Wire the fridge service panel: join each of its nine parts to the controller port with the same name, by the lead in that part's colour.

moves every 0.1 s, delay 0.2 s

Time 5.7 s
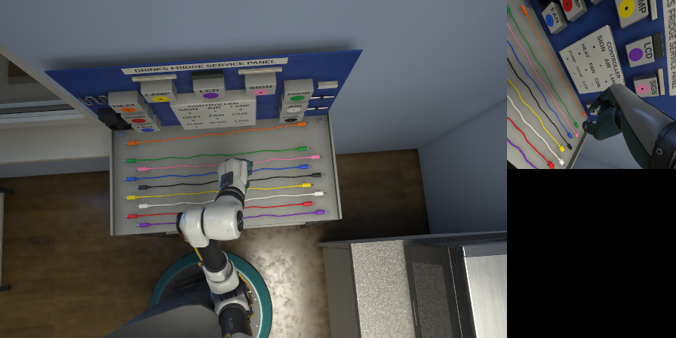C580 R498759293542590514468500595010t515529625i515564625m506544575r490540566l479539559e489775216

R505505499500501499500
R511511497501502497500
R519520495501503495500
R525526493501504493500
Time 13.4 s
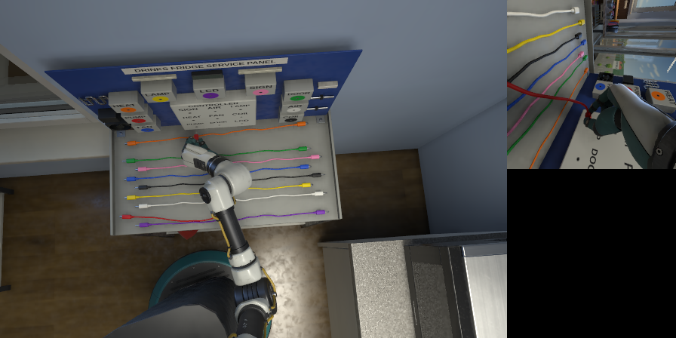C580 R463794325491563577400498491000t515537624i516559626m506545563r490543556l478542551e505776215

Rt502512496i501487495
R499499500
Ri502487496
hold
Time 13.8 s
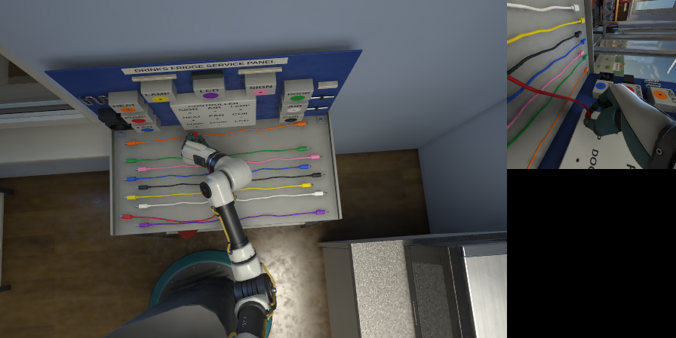C580 R463795327491563577401498489001t515536624i516559626m506545563r490543556l478542551e505775217

hold
hold
hold
R500498498
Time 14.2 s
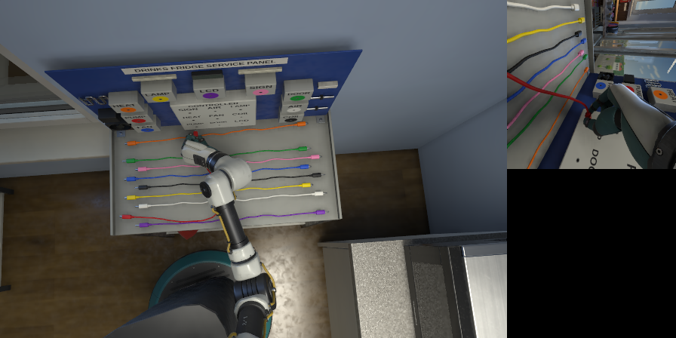C580 R463795327491563577401498490001t515536624i516559626m506545563r490543556l478542551e505775218

hold
R500498498
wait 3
R500500501504499500500
R501501503508499500500
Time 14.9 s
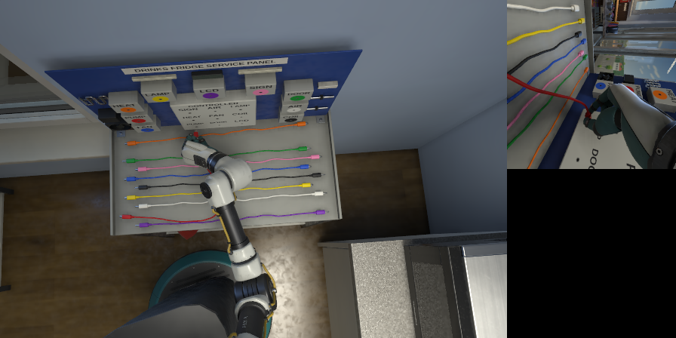C580 R463795326491563577401498490001t515536624i516559626m506545563r490543556l478542551e505775217

R501501504507499500500
R500499504
R499498506
R499498506
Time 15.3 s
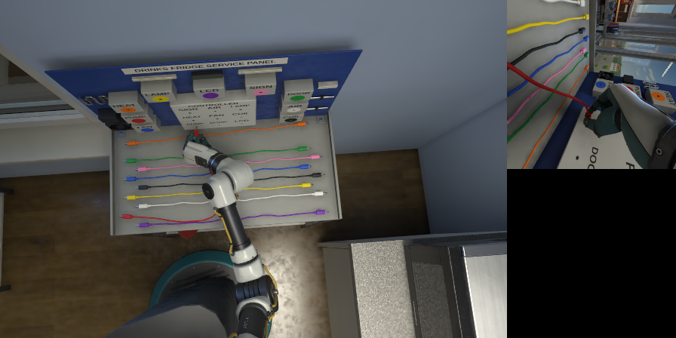C580 R464795328490558581401499488001t516536624i516559626m506545563r490543556l478542551e506775216

R499498505t500512496
Rt500515495i503484494
Rt500517494i504481493
Rt500520492i504479491
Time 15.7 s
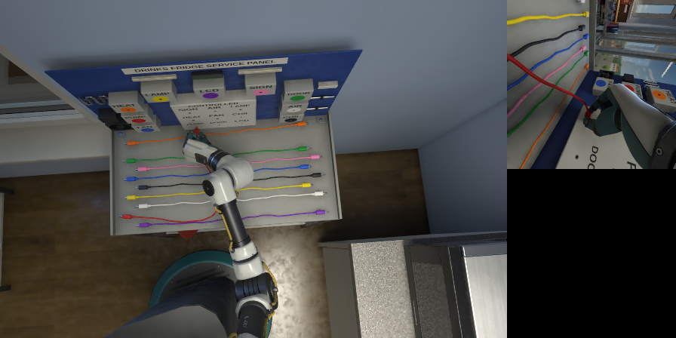C580 R463795330489558581401498488000t516537624i516559626m506545563r490543556l478542551e506774218

Rt500522491i503477490
Rt501525490i502475489
Rt501526489i502474488
R498498501t503534483i505466481
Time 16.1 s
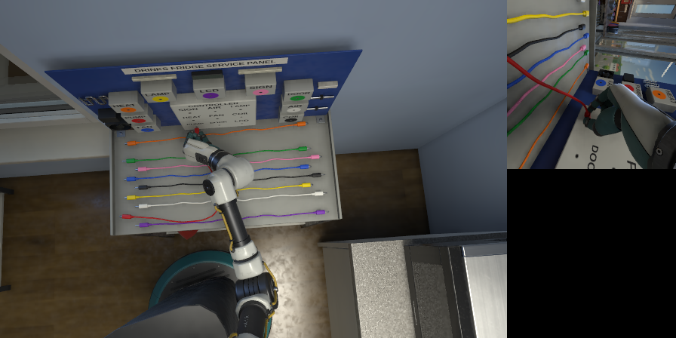C580 R464795330489558581401498488000t516537624i519558626m506545563r490543556l478542551e506774218

R498498502t504536481i507464479
R498498504
R499498505
R499497506
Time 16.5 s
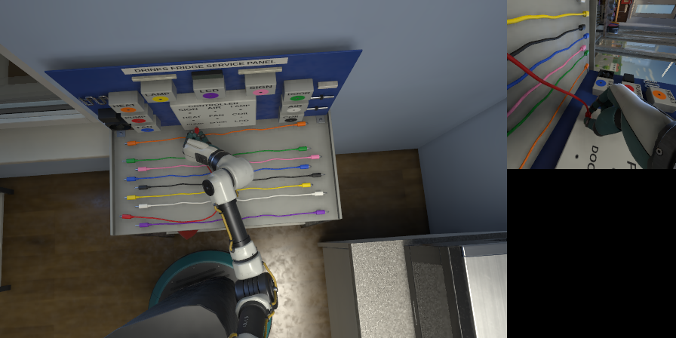C580 R464795330489558581401498488000t515537624i516558626m506545563r490543556l478542551e506774218

hold
hold
hold
R498498504
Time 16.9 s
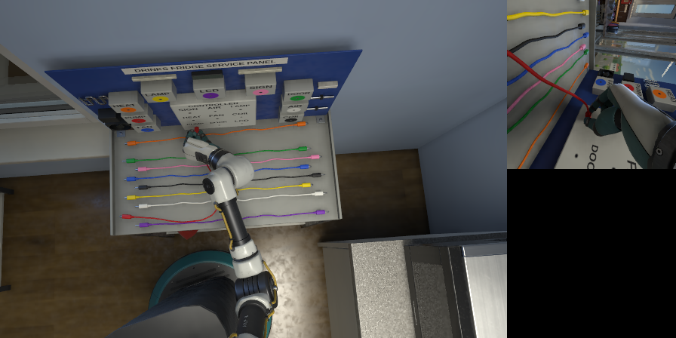C580 R464795331489558581401498488000t515538624i516558626m506545563r490543556l478542551e506774219

R498498505
R498498506
R498497507
R498497508
R498498510
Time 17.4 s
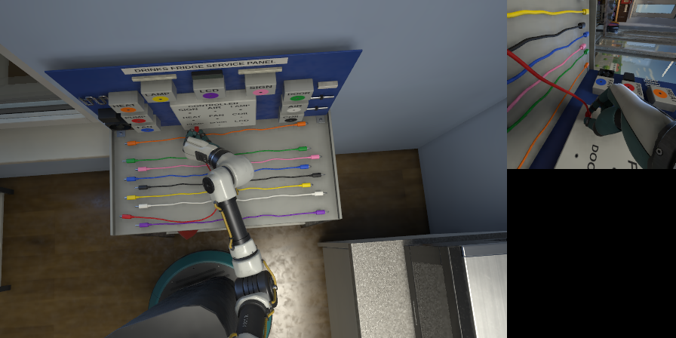C580 R464795331489558581401498488000t515538624i516558626m506545563r490543556l478542551e506774220

hold
R499499509
R498500509
hold
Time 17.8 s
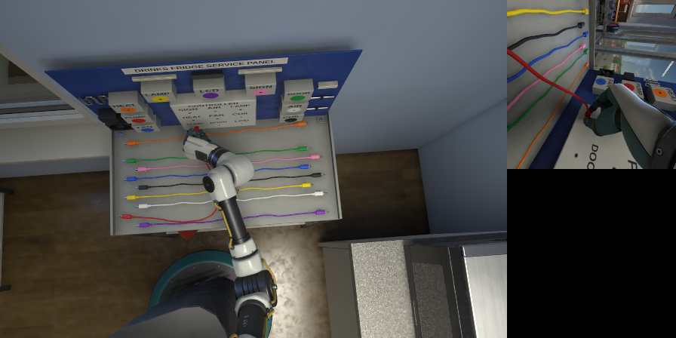C580 R464795331489558581401498488000t516538624i516558626m506545563r490543556l478542551e505773221

R498499508
R498499507
hold
hold
R498499508
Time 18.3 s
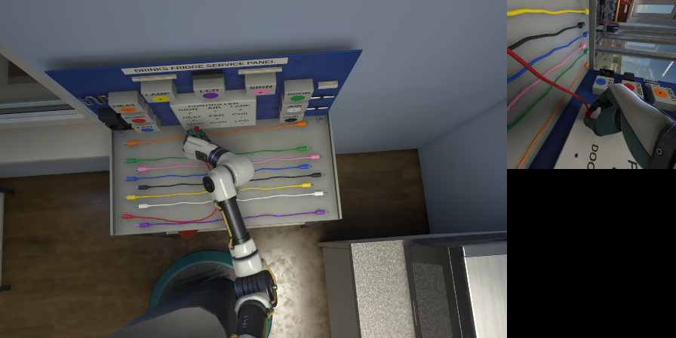C580 R464795331489558581401498488000t516538624i516558626m506545563r490543556l478542551e505773221

R497500509
R497500510
hold
R498499511
R498498510
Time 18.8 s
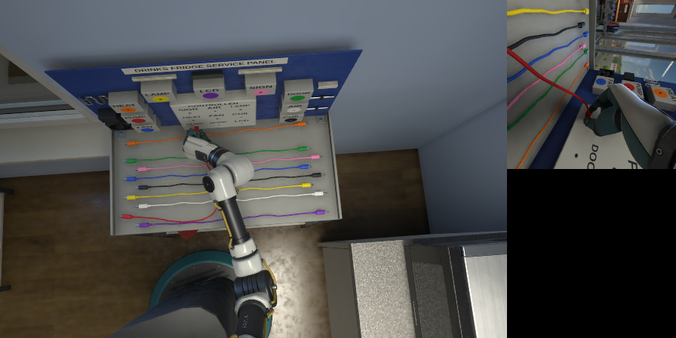C580 R464795331489558581401498488000t516538624i516558626m506545563r490543556l478542551e505773221

R498497510
hold
R498497509
R498499508
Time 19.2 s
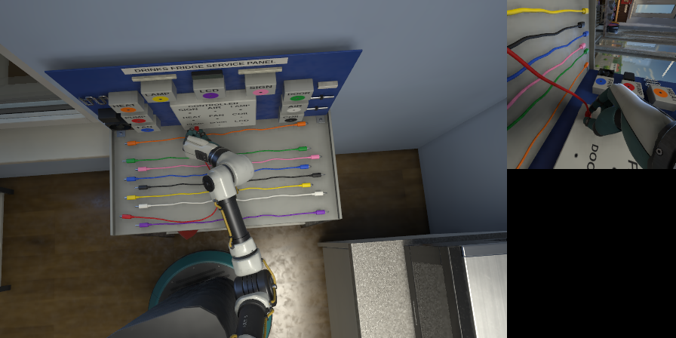C580 R464795332489558580401498488000t516538624i516558626m506545563r490543556l478542551e505773221

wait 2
R498498508t504538479i508461477
R497497509t504539478i508461476
R498496510
R498496511
R498498511
R497499510
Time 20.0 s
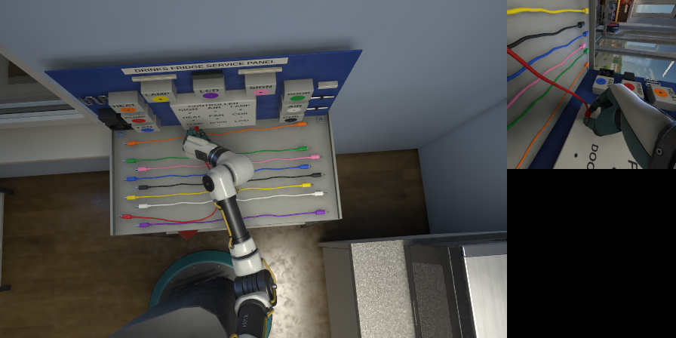C580 R464795332489558580401499488000t517538624i516558626m506545563r490543556l478542551e505773221

R497501510
hold
R497500509
R497499508
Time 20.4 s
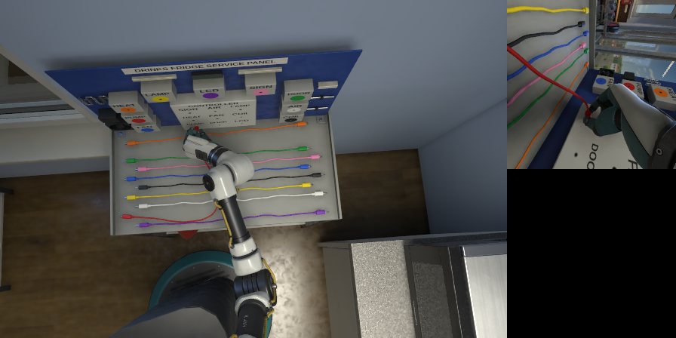C580 R464795332489558581401499488000t517538624i516559626m506545563r490543556l478542551e505773222

hold
hold
R496499504
R495499500
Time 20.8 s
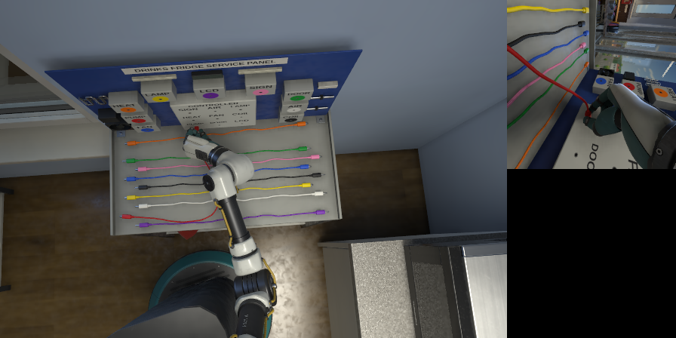C580 R464795332489558581401499488000t517538624i516559626m506545563r490543556l478542551e505773221

R495499497
R496499495
hold
hold
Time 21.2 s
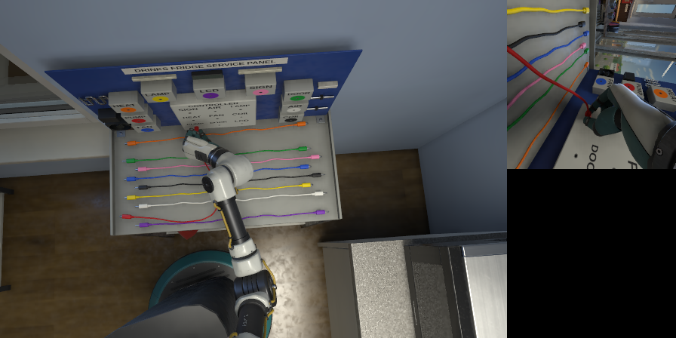C580 R463795332490557581401499488000t516538624i516559626m506545563r490543556l478542551e505774220

hold
Rt502521491i504478491
Rt501500500i500499500
Rt500498500i500502500
Rt500497500i499504500
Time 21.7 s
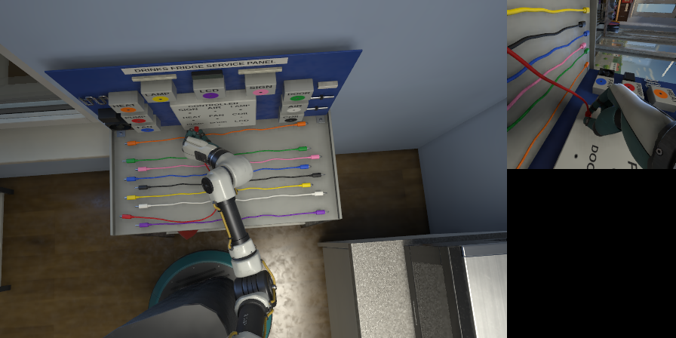C580 R463795331490557581401499489000t516537624i516558626m506545563r490543556l478542551e505774219

Rt500494499i499507499m500500502r500499502l500499501
Rt499495499i499505499m500497504r500500504l501497503
Rm500500505r500499504l500499504
Rt499499500m500498506r500497504l501499503
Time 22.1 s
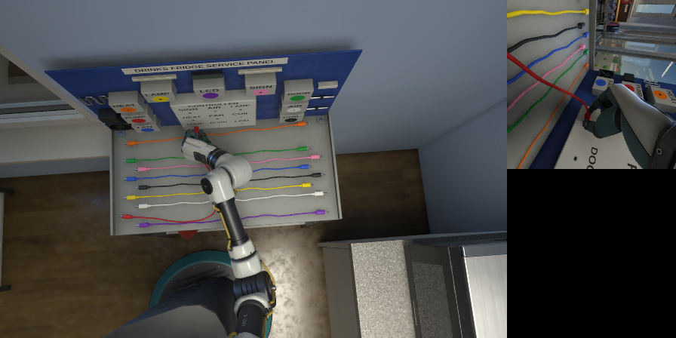C580 R462795331489557581401498488007t516531624i515562626m506545563r490543556l478542551e505774219

Ri500500501m500500507r500497504l500501504
Rm500500506r500499504l501499504
R500494496i500499500r500500504l501499504
R501487490r500500502
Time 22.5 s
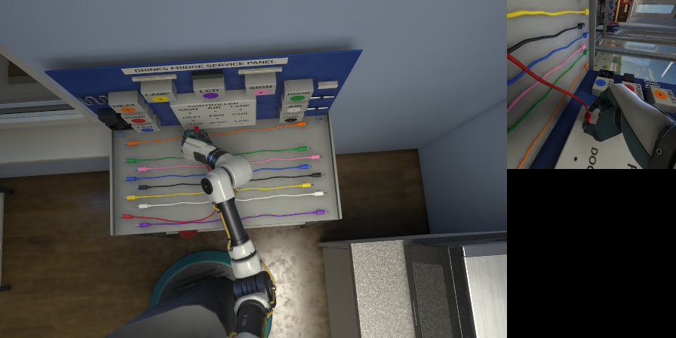C580 R463795331489557581401498488011t515528624i515566625m506542570r490540562l478540555e505774219

R502482487499502502500m500500501r500500502
R504481488497507506500
R508483493495514510500
R512487496494520514500
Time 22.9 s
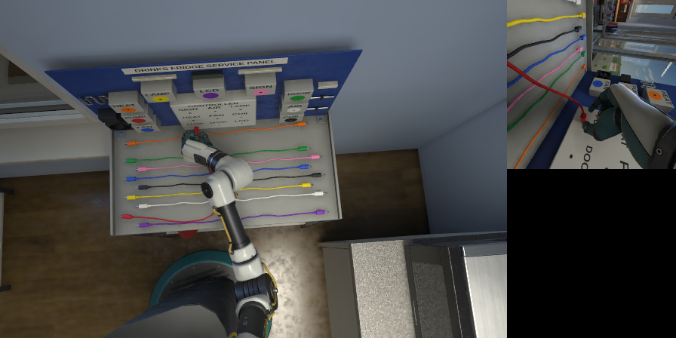C580 R463792329490558581401498488011t515529624i515565625m506543573r490540565l479539559e506775217

R517489499493523516500
R521491499492524517500
R526492500492524517500
R529495500493524517500
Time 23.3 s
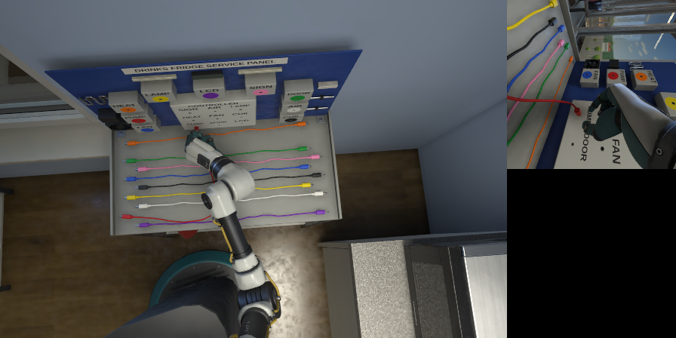C580 R467787326497562578402483509010t515529624i515565625m507543574r490540566l479539559e508776212

R533497500493524518500
R535499500493524518500
R538502500493524518500
R540503500493524518500
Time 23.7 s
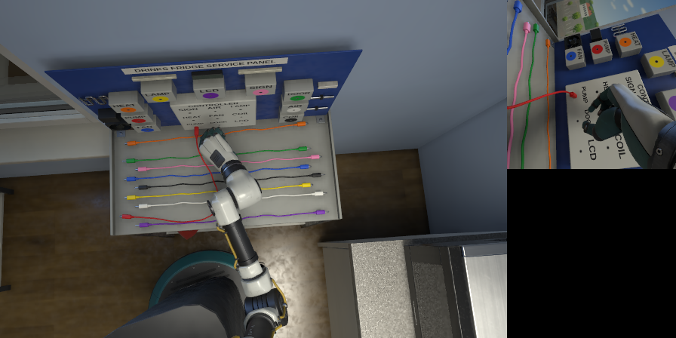C580 R479785326505571570417464542010t515529624i515565625m507543574r490540566l479539559e513776207

R541505500494524518500
R542506500495524519500
R542508501495524519500
R542510501496524519500
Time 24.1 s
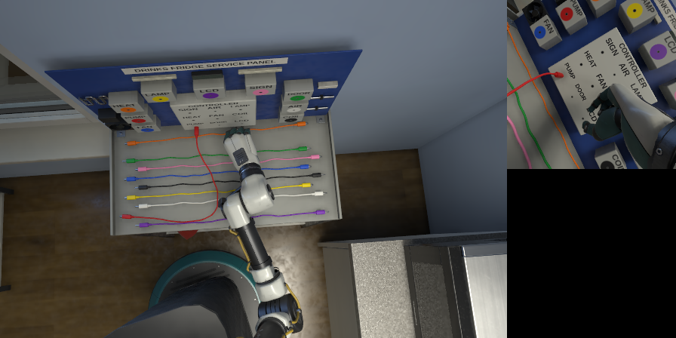C580 R495787326508579561446452569010t515529624i515565625m507543574r490540566l479539559e522775204

R542512501497524520500
R541514501498524520500
R540514501499524520500
R539515502499524519500
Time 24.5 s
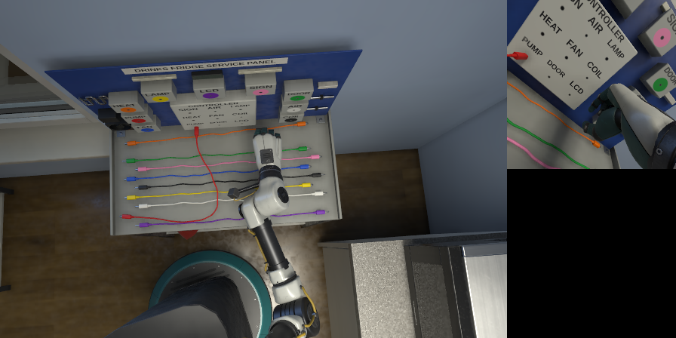C580 R514791326503585553490448585010t515529624i515565625m507543574r490540566l479539559e532771202

R538516503500524519500
R535514504502525519500
R531513506504525519500
R527511508505525519500
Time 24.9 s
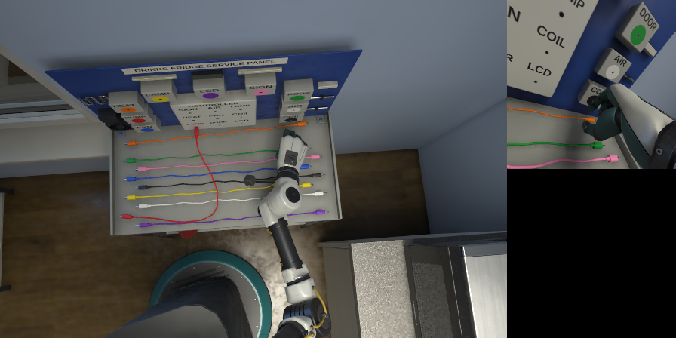C580 R528797327498586551526451583010t515529624i515565625m507543574r490540566l479539559e537768203

R521510510505524519500
R515509512506524519500
R509509515506524518500
R504508517506523517500
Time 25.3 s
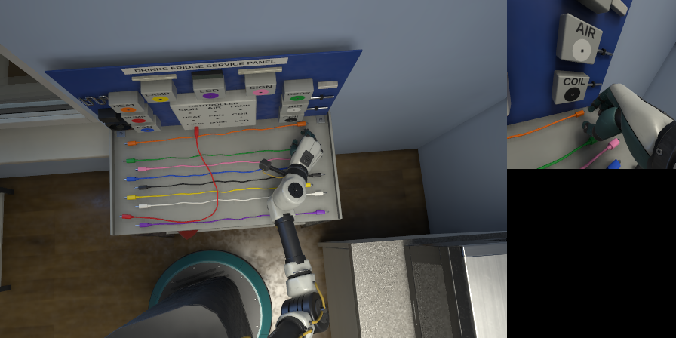C580 R541803330494581558567461563010t515529624i515565625m507543574r490540566l479539559e535768207

R499507518506521516500
R495506517505518514500
R494504514504514511500
R494502510503510508500
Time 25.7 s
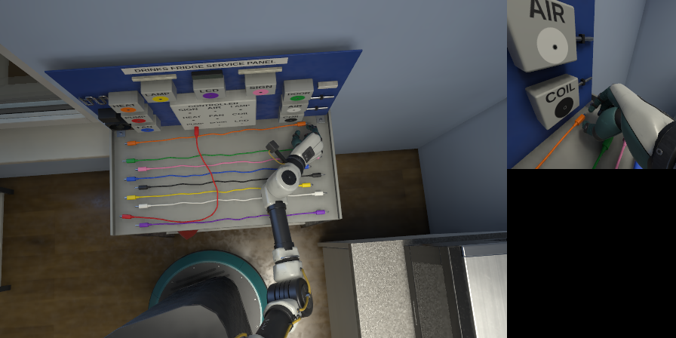C580 R544807337494574566591476535010t515529624i515565625m507543574r490540566l479539559e526770216

R496501506502506505500
R497499503501503503500
hold
R499498499500501500500
